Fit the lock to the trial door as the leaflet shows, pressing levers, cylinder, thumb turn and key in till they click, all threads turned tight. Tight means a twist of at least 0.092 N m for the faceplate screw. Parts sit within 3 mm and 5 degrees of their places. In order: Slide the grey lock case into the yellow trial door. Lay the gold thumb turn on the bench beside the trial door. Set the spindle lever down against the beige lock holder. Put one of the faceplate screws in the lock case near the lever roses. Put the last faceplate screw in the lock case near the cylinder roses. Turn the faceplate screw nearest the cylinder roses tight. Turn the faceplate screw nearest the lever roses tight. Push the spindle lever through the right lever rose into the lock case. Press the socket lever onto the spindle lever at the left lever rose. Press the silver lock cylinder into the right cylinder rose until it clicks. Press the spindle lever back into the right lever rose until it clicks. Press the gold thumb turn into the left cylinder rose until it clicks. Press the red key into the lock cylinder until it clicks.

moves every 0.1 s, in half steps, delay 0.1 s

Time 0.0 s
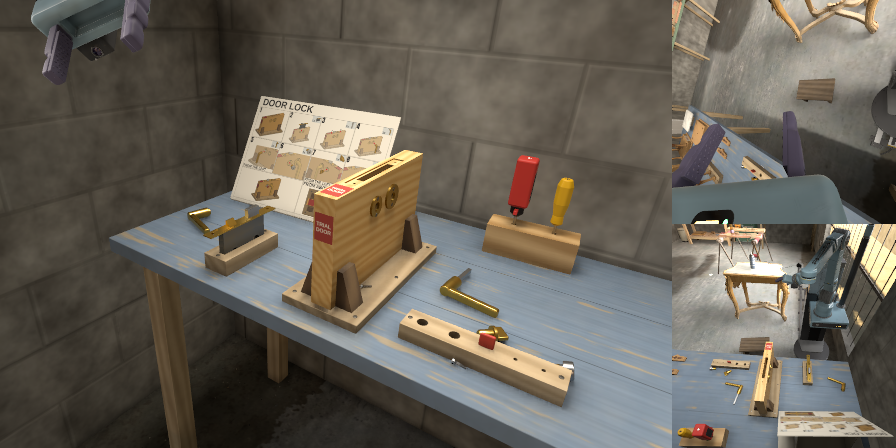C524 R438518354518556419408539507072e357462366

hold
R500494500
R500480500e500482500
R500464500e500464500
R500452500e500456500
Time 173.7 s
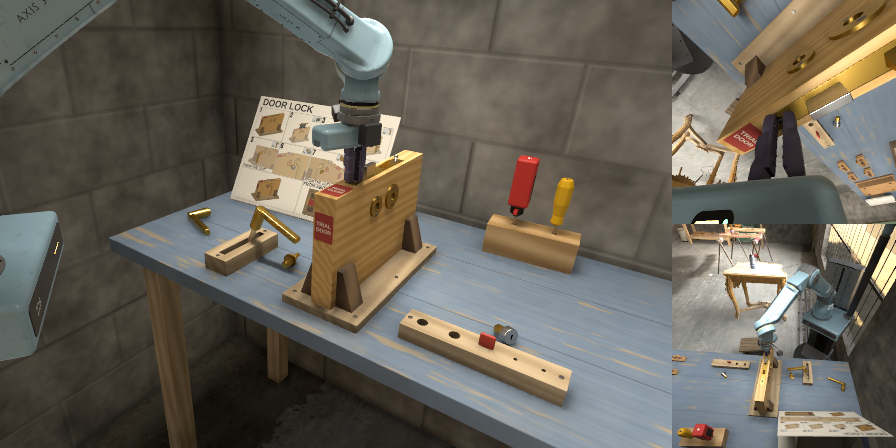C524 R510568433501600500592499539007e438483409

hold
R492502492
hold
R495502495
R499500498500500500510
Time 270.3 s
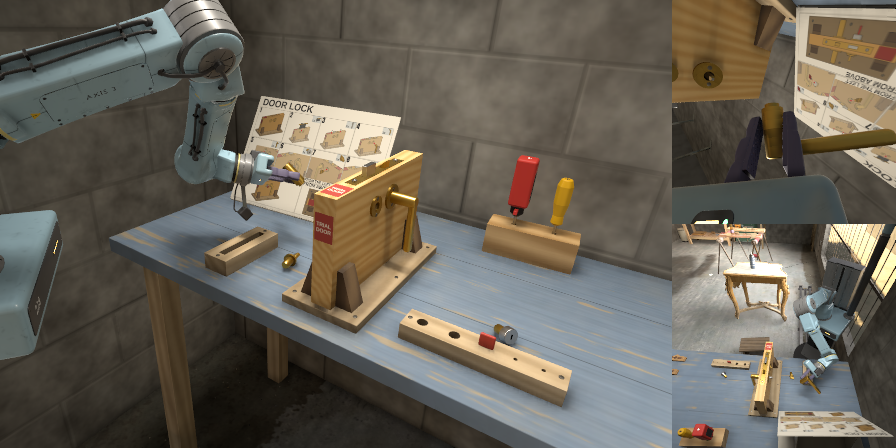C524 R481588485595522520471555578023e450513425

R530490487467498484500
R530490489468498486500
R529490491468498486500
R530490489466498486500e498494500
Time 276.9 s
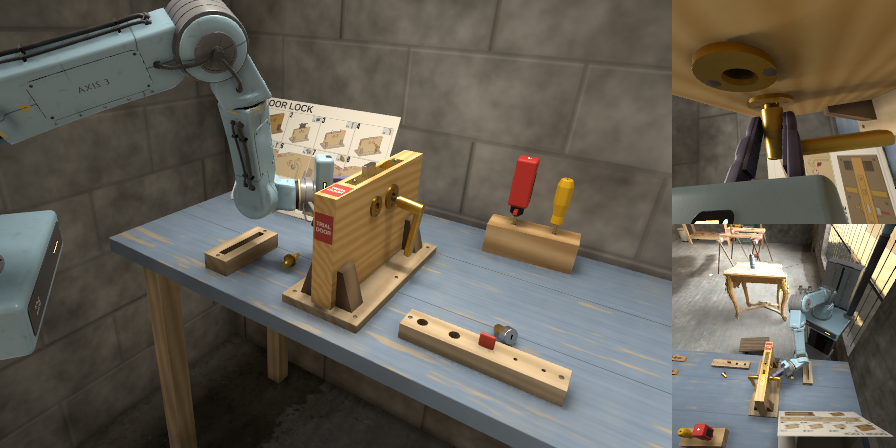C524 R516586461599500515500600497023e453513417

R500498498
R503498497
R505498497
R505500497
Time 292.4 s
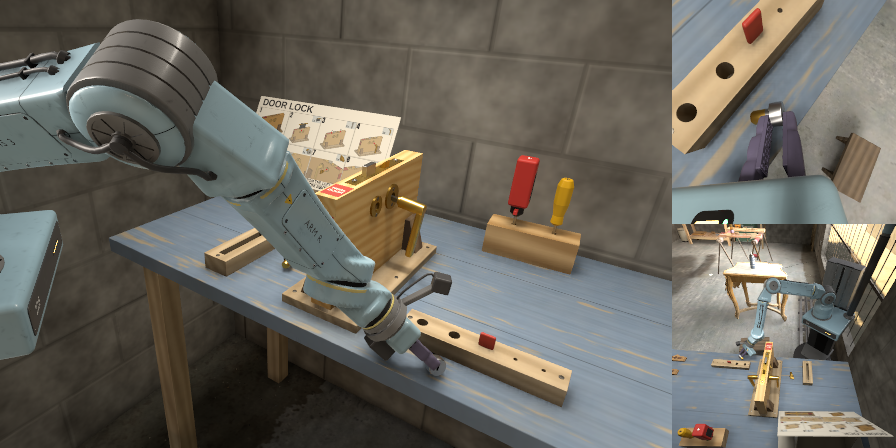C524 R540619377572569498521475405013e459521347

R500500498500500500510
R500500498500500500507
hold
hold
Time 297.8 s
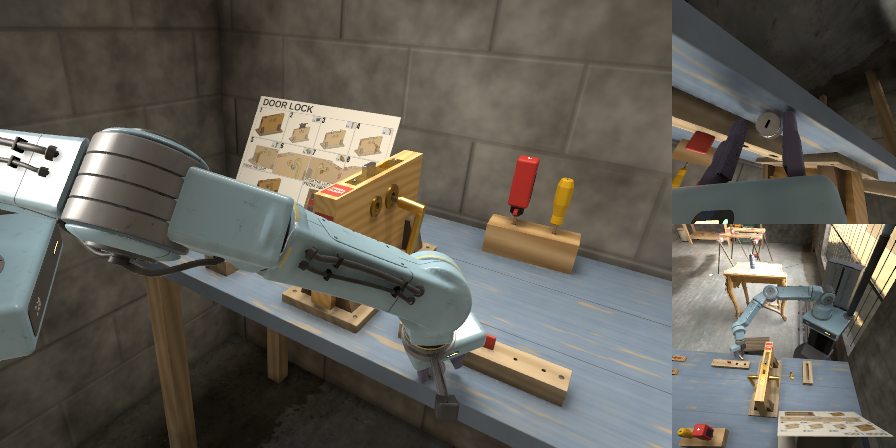C524 R538624376516593533407525474043e459540338

hold
R500500500500500500460
R500500500500500500460
R500500500500500500460
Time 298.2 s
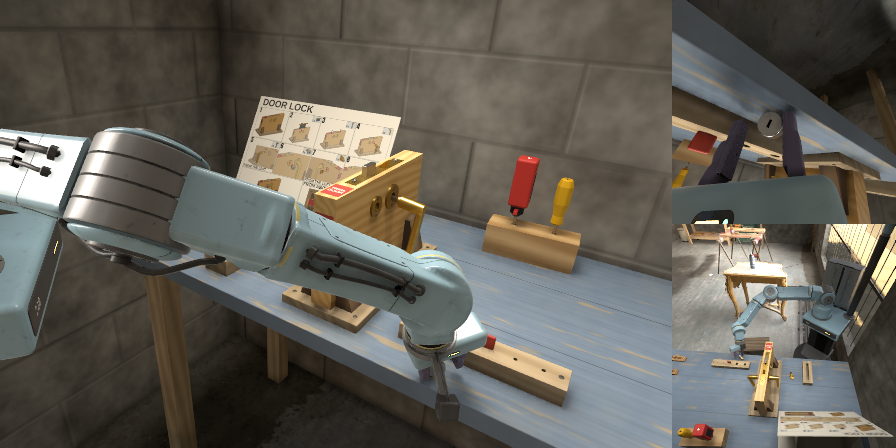C524 R538624376516593533407525475042e459540338

R500500500500500500467
hold
hold
hold
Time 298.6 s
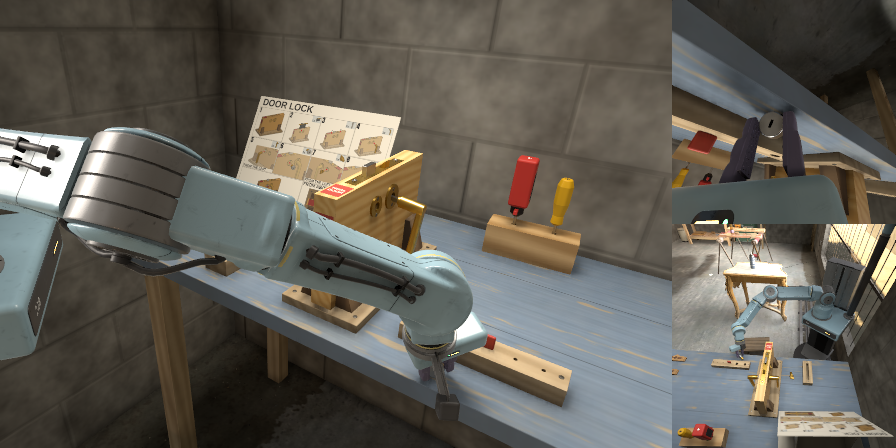C524 R538624376516593533407525475027e459540338

hold
R500462500
R500430500
R500442500
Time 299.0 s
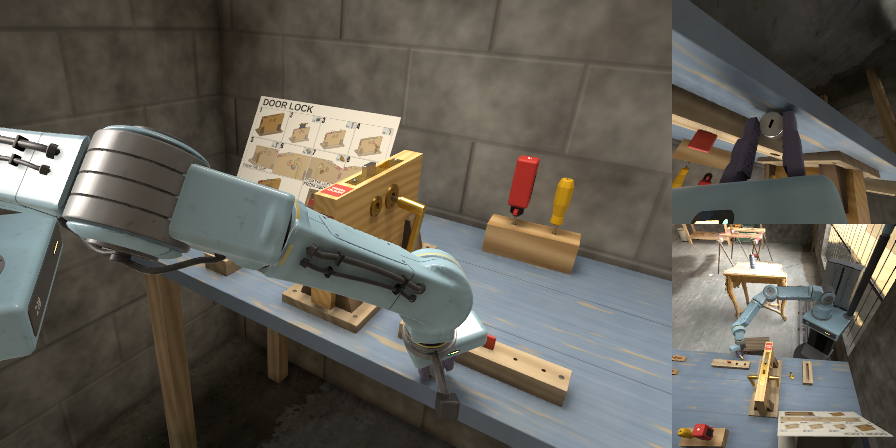C524 R538621376516593533407525475027e459538338

hold
R500500500
hold
R500498500
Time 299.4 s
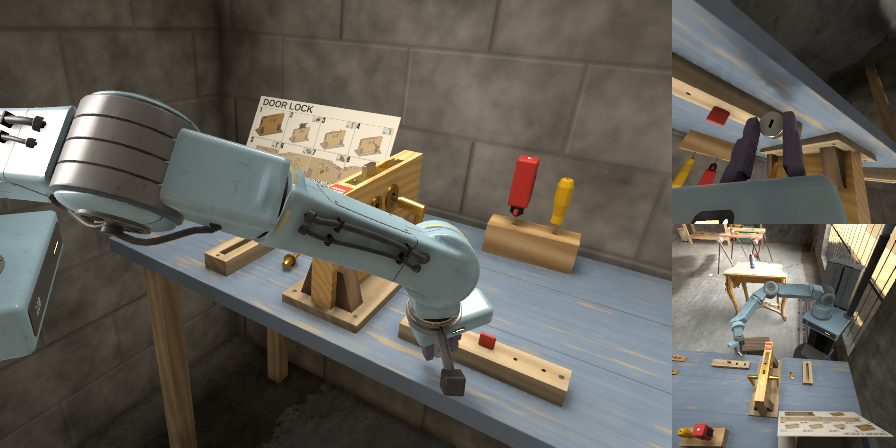C524 R538614376516593533407525475027e458533337

hold
R499478506502492499500
R496442516507480498500
R495420528511472499500
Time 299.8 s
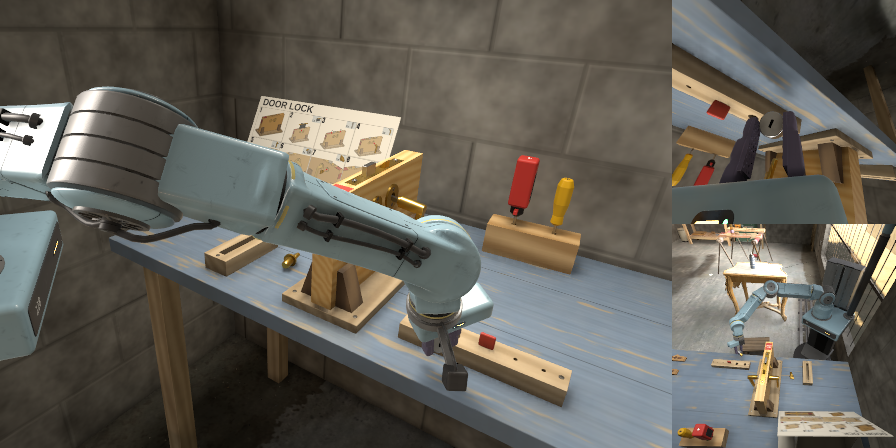C524 R538611377515593535408526471027e458532337

R492422541513470499500
R491436555513470499500
R487446569513468499500
R487458579513468499500
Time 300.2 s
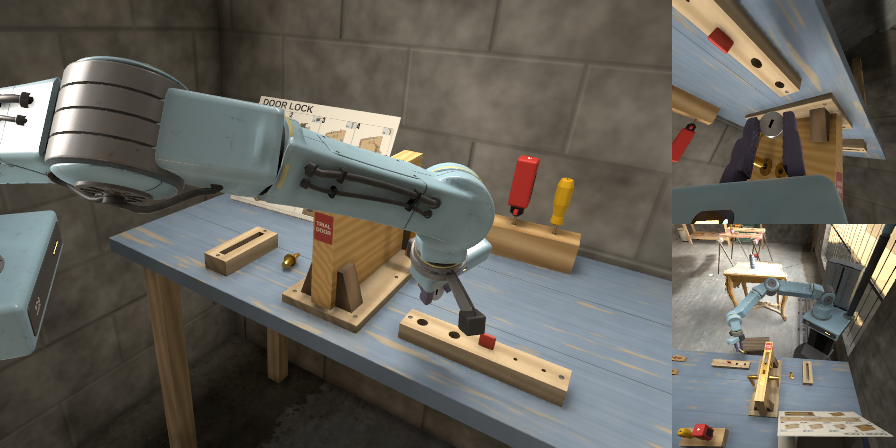C524 R536594389506588547419531451027e458526340

R485466585513470499500e517510533
R486474589513470497500
R485482593513468497500
R483486593513468499500
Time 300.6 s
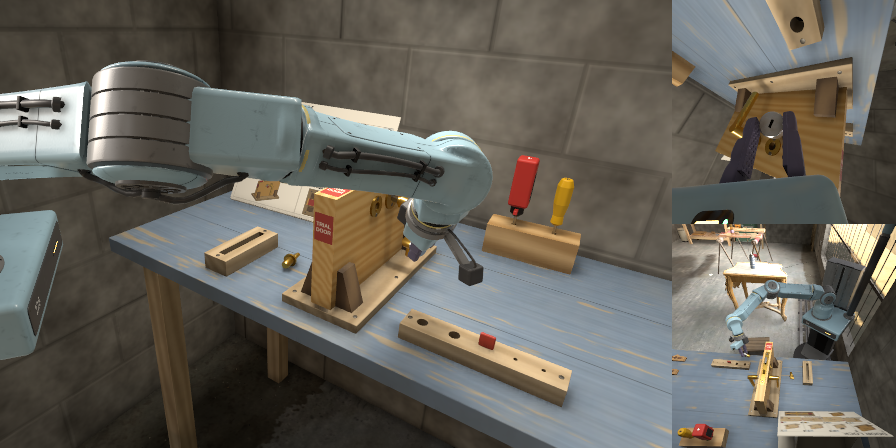C524 R533588406497584554430537438027e460528345

R484490591513470499500
R486494583515470498500
R487496579515470498500
R490498557511476499500
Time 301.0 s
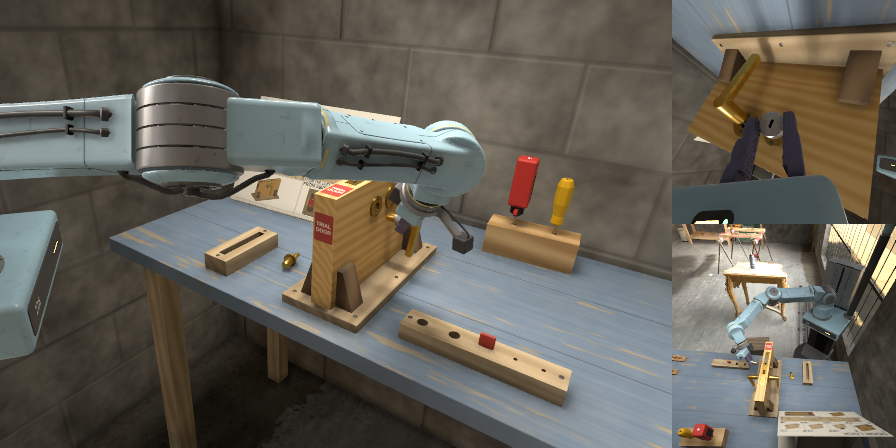C524 R530586425485578560447545428027e464532358

R493498529
hold
R500498498
hold
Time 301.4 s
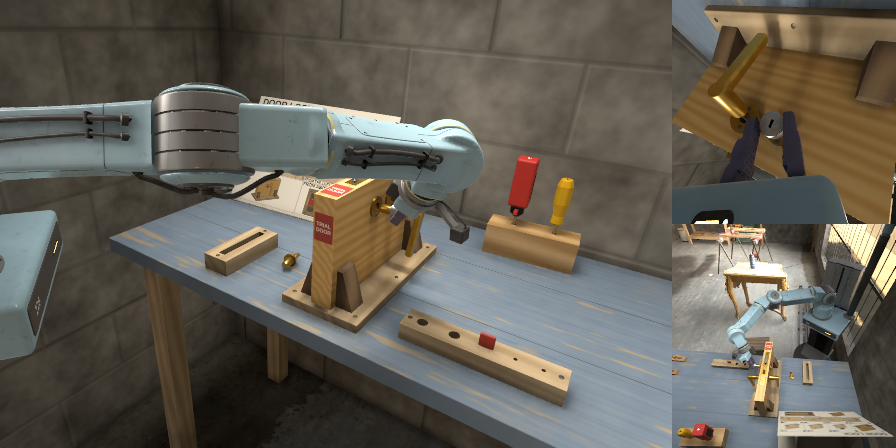C524 R529586431480576561453547426027e466534364

R498500500
R494500501
R491500504498502501500
R488500507
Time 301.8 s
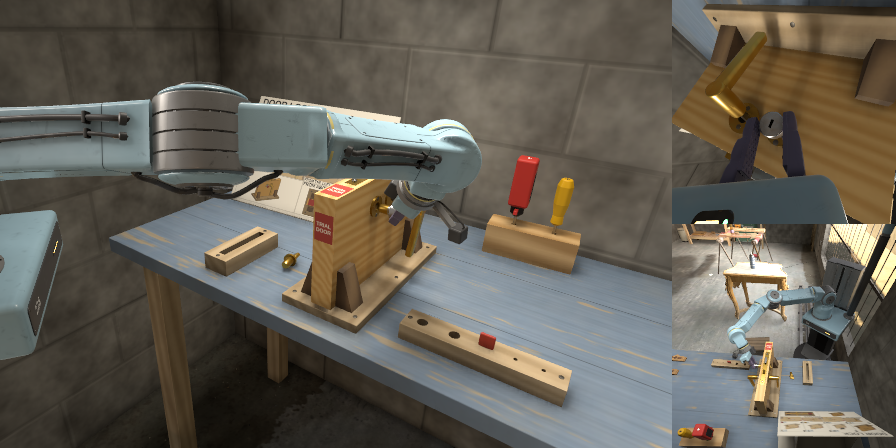C524 R528586431480577561452547426027e466534364

R485500509500500500500
R483500510
R483500510
R483500510
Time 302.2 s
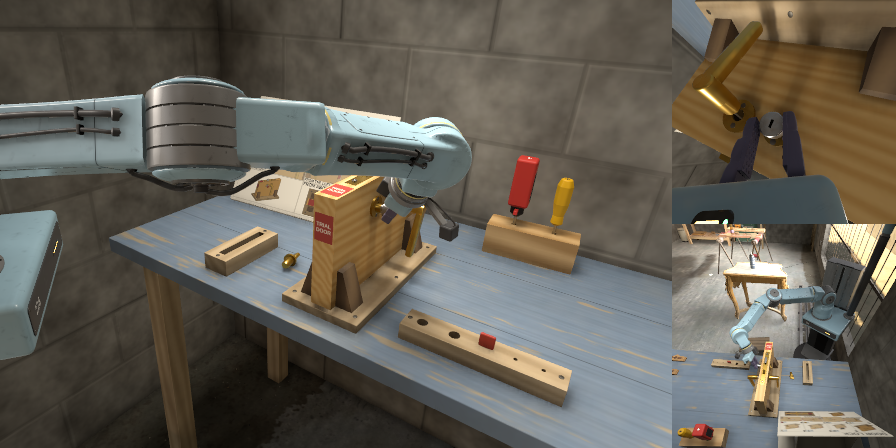C524 R525586433480577561452547426027e465532362

R488500507
hold
R498500501
hold
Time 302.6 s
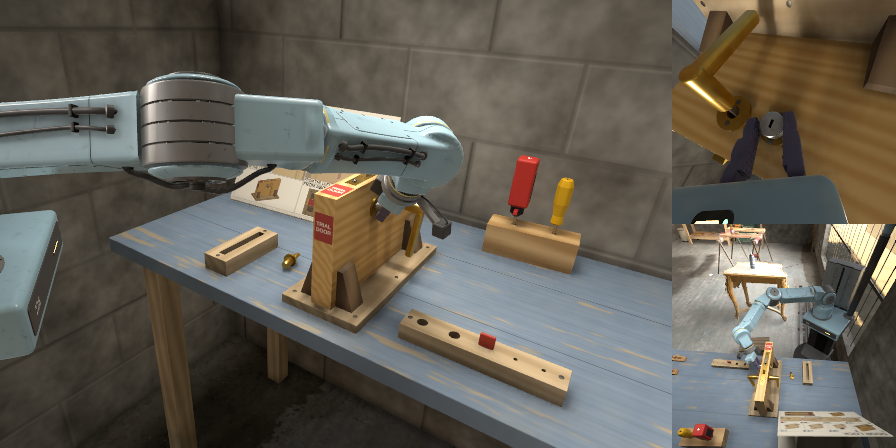C524 R522586434480577561452547426027e465531360

hold
R493500502
R488500507
R485500511
R481500512
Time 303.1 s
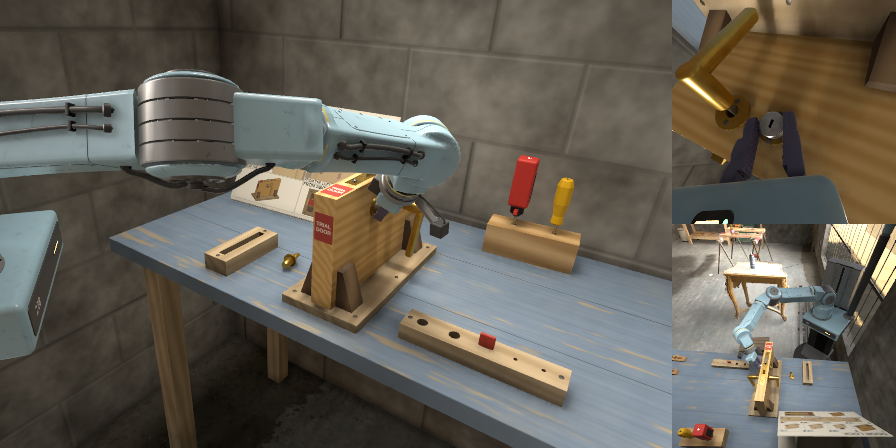C524 R522586435482577561451547426027e464530359

R481500512
R481500510
hold
hold
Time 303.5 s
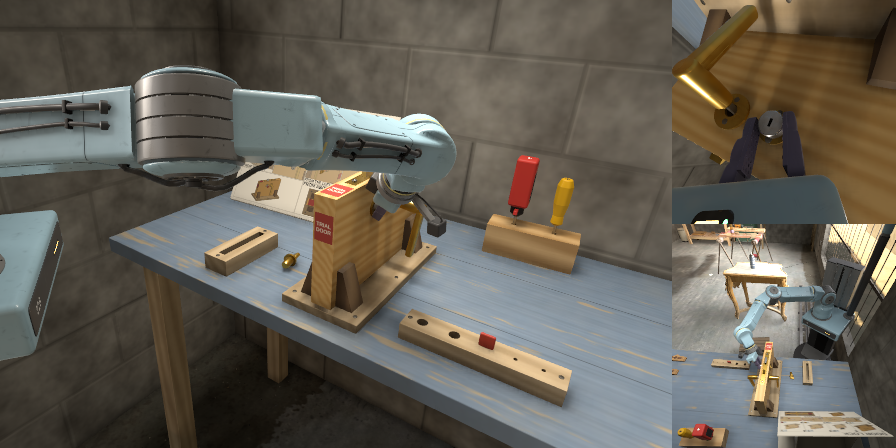C524 R521586435482577561451547426027e464529358

hold
R496502501
R505502495
R507502496
hold
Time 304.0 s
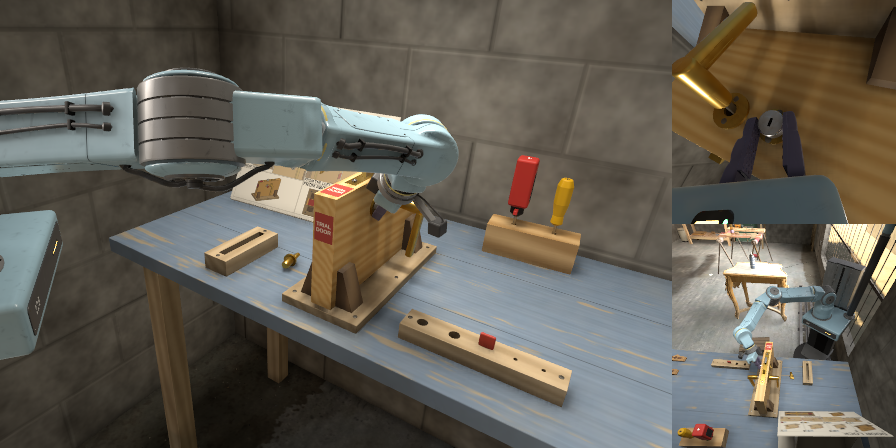C524 R521586435480577561452547426027e464531360

hold
R504502499500500500510
R502500500
R498500501e501506496
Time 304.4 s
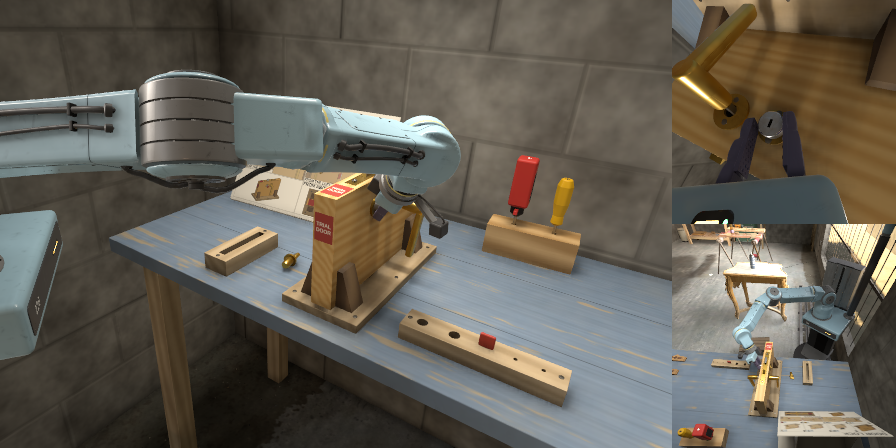C524 R522586435479576561452546426034e464531360

R497498497
R506488485
R513474472
R516466467
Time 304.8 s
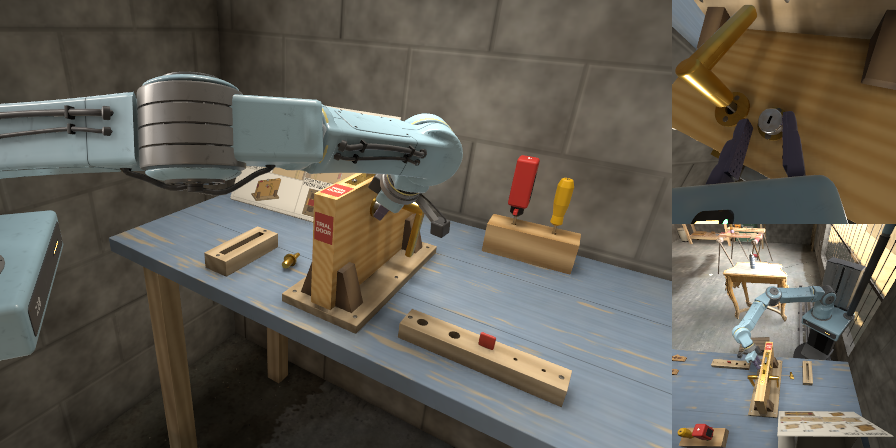C524 R522583432480577561452547426037e464530358

R515468471
R511482482
hold
R500500500
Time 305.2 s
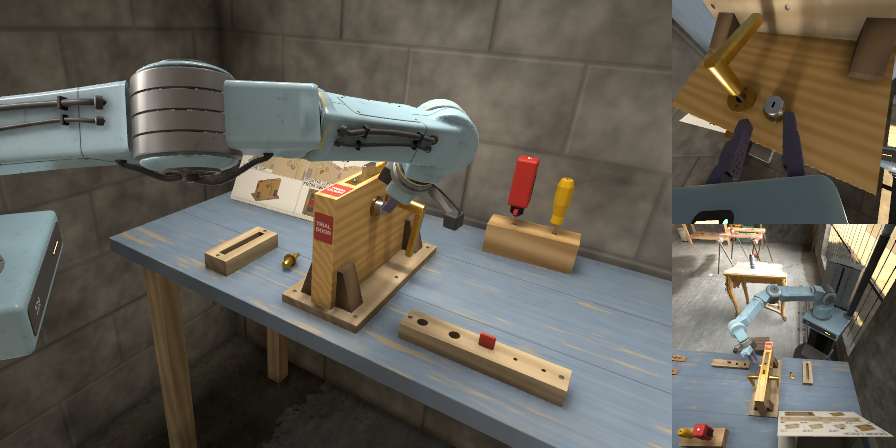C524 R525579428480576561452547426037e464528358

hold
R503500505
R525502523504504501500
R549504543510508500503
R552514548510508500500
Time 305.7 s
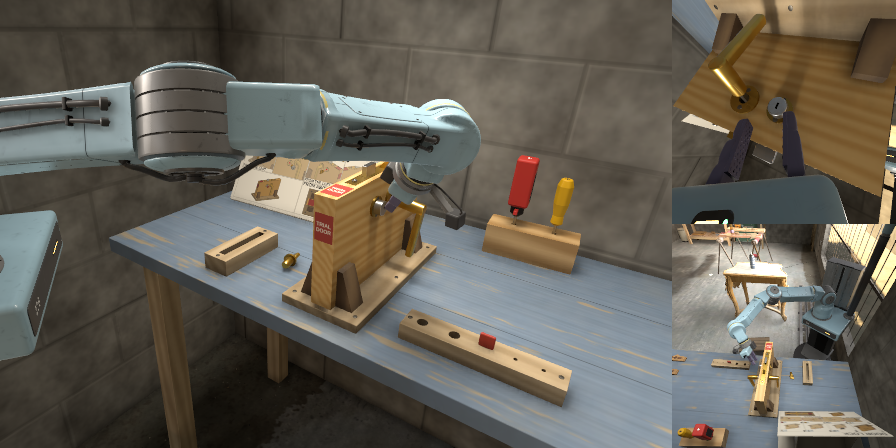C524 R528579431481575563450548428037e466532366

R547522543508506500500
R534520531506504499500
R517512516
R504502501500502498500
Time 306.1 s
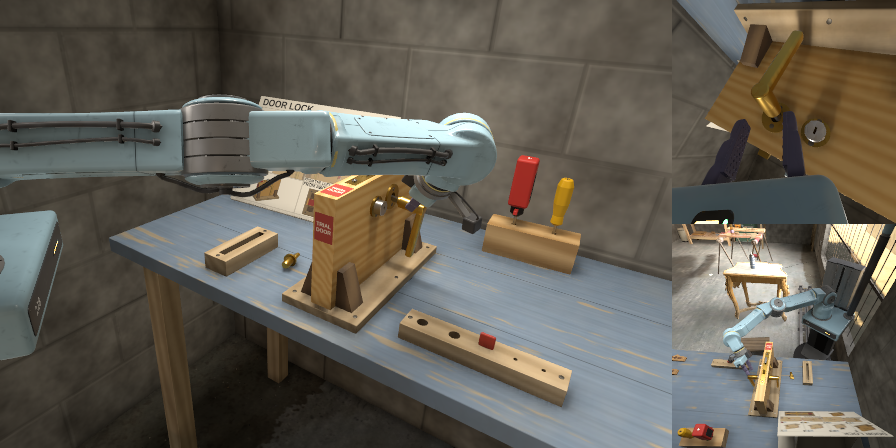C524 R537583439483571568448552432040e467541381

hold
R500498500
hold
hold
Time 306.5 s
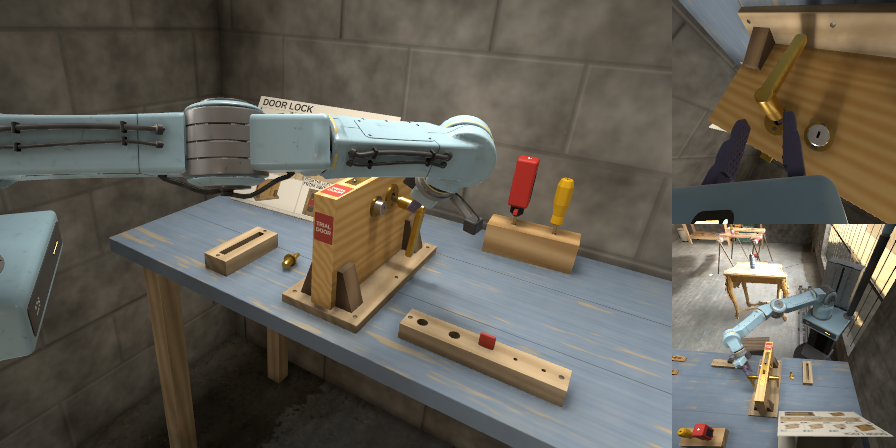C524 R537583439484571568447552433040e467540380

R498510508
R496518517502498500500
R494522523
R495520521502498500500
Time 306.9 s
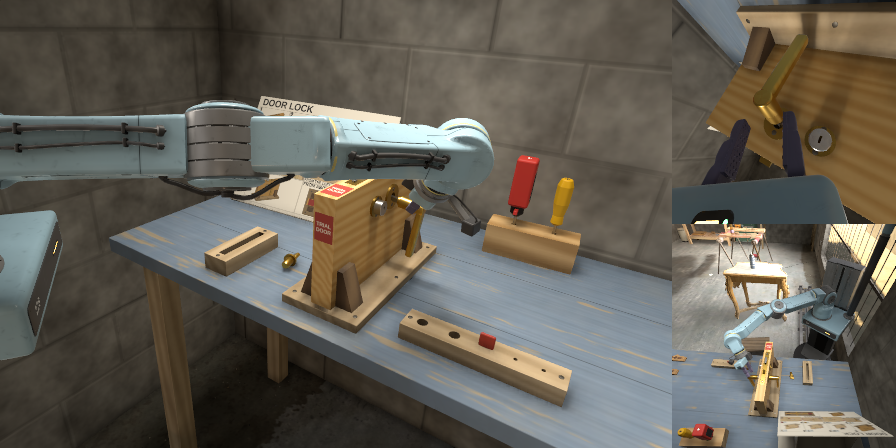C524 R537585441483571568448553433040e467542382

R495520521
R495520519
R499510512
R502500507
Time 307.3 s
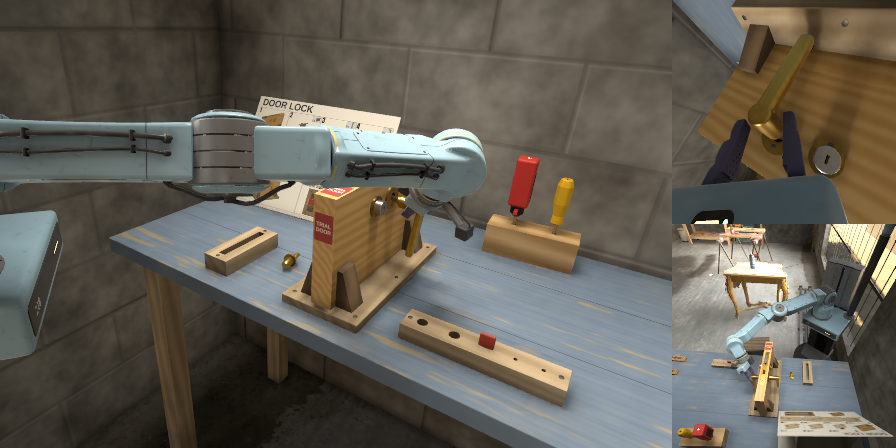C524 R535589446483571569448553433040e467545385

hold
hold
hold
R500500498500500498460
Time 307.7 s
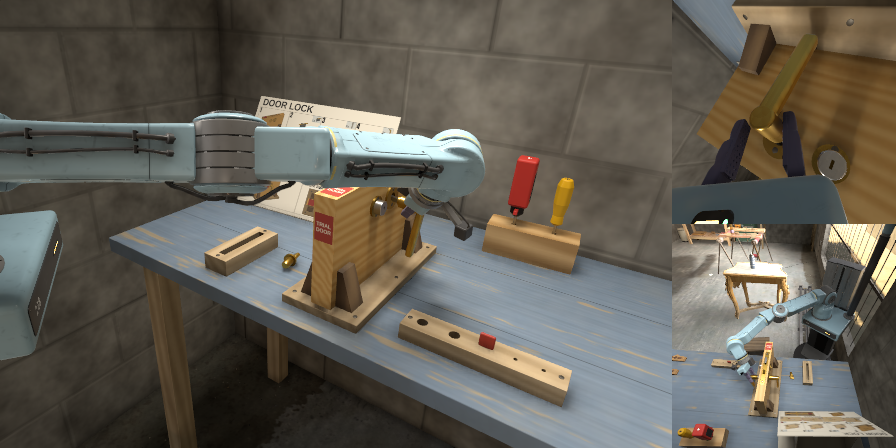C524 R536589446483571569448553433040e467545386

hold
hold
R500500502
hold
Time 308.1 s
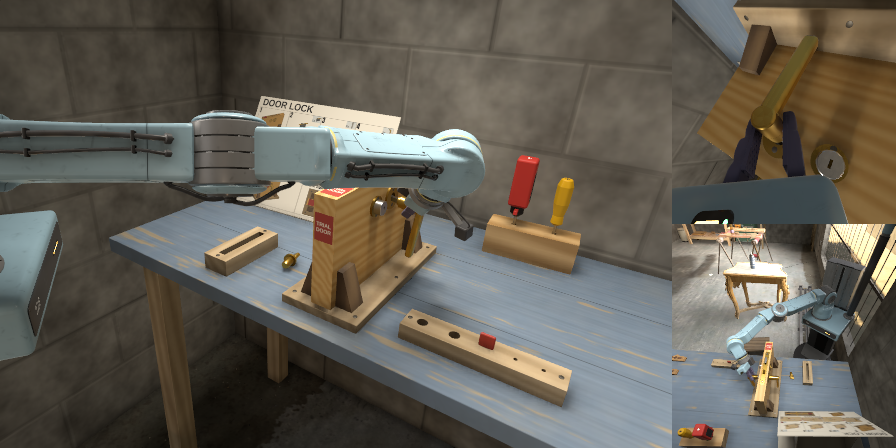C524 R536589446484570569449554433023e467545385

hold
hold
hold
R500500500497500497500
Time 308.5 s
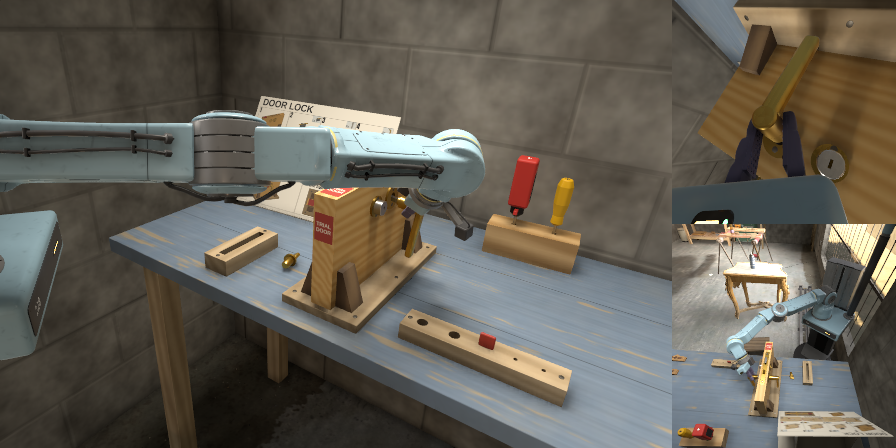C524 R536589446484570569449554433023e467545385

R502498500496498493500
R502496500494498490500
R502494499492498490500
R503492497492498490500
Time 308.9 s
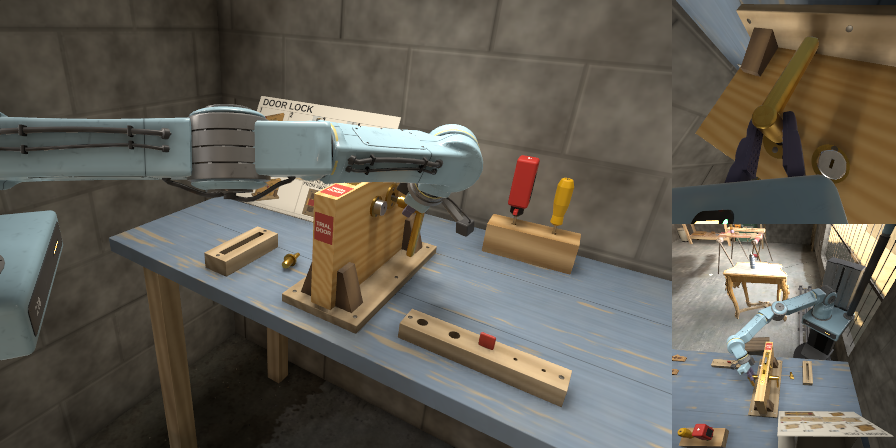C524 R536588446486573566452554431023e467543383

R502494499494498490500
R500496500
R495498503
R493498504
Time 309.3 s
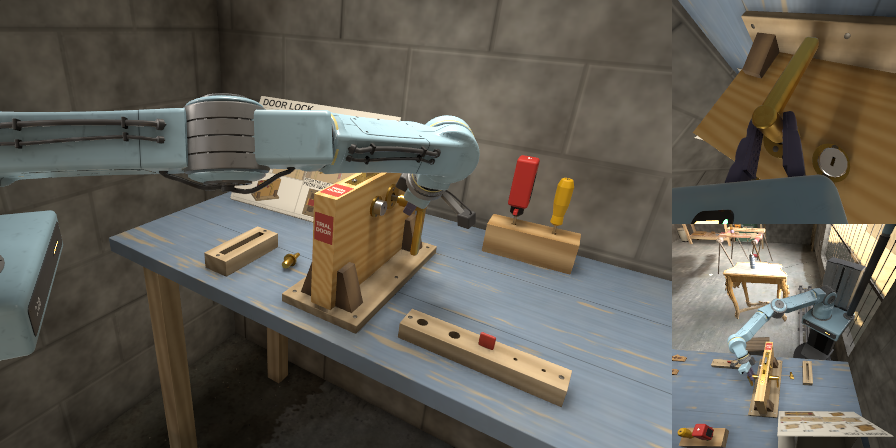C524 R537588446490576564455553429023e467539381

R493498504
hold
R498498500
hold
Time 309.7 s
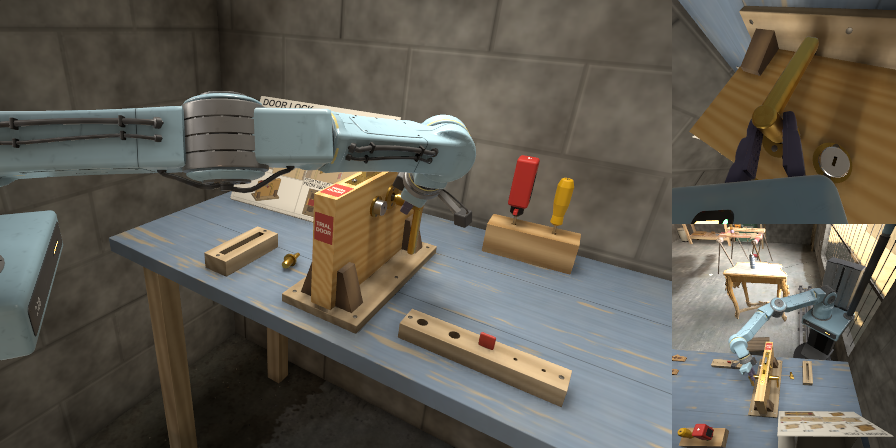C524 R535588447490576564455553428023e467538380

hold
R495498503
R491498504
R493498502
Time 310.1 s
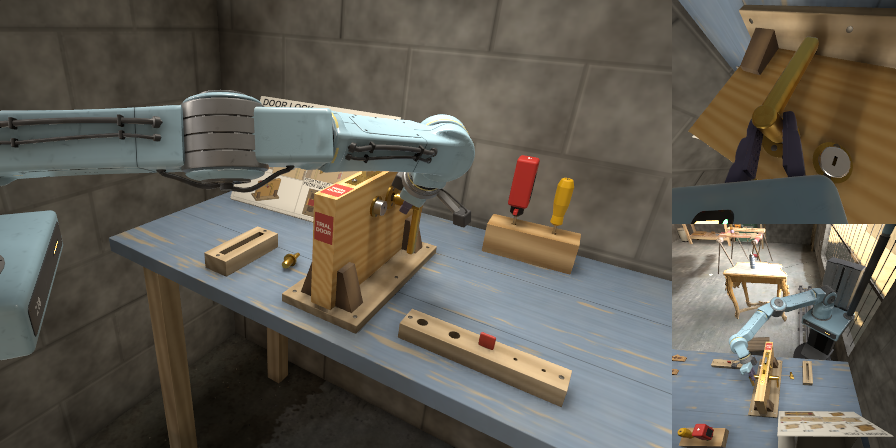C524 R534587447490576564455553429023e467538378

hold
hold
R493500504499502498500
R490500506
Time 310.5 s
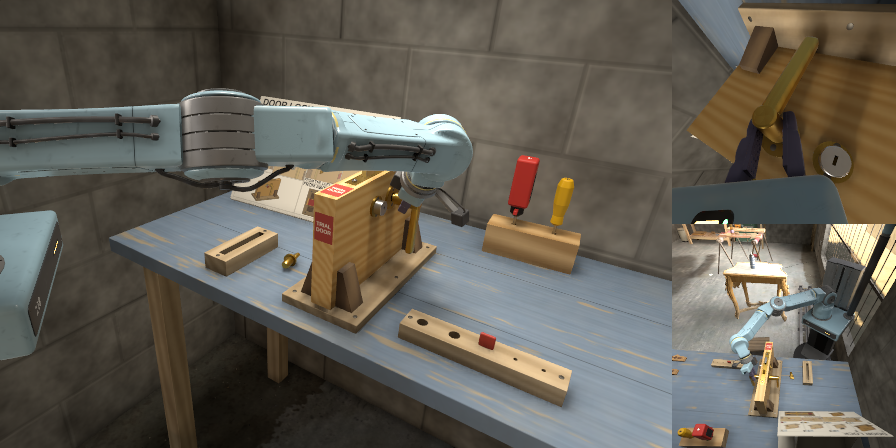C524 R534587448491577563455553429023e467537377

R491500504
R492500506500500500500
hold
hold
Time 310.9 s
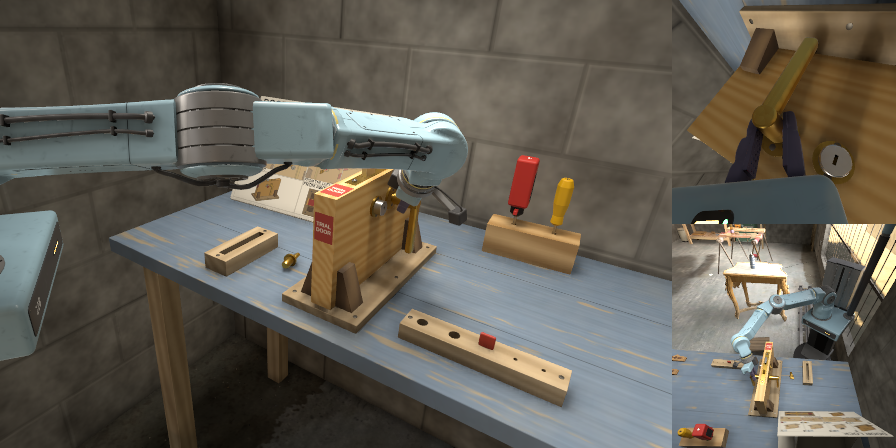C524 R534587447493577563454554429023e467536375

R497500503
R500500502498498500500
R497498503
R495498505
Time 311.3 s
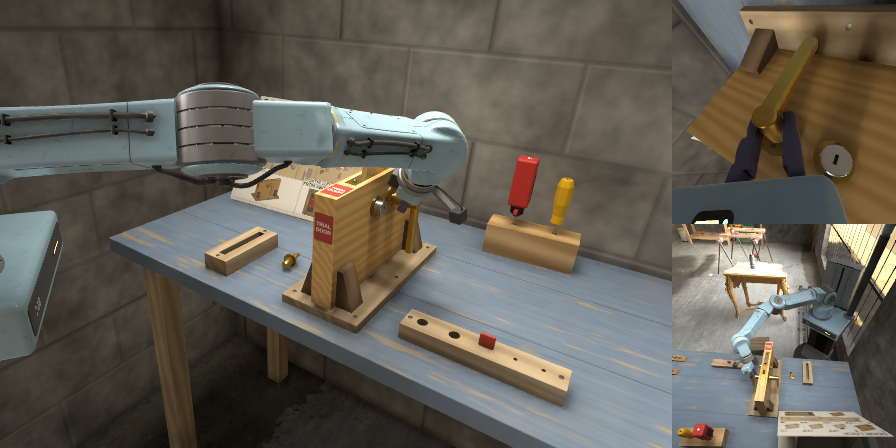C524 R534587448492578562455553428023e467536376

R496500501e500506490
Re500508492
R498502500500500500500
hold
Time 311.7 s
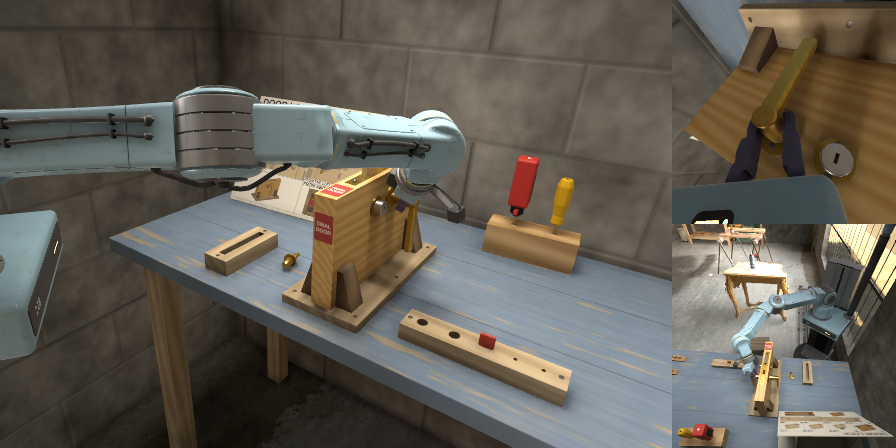C524 R533587448493578562455553428023e467536375

R500504502
hold
R501502502
R501500502
R500500502
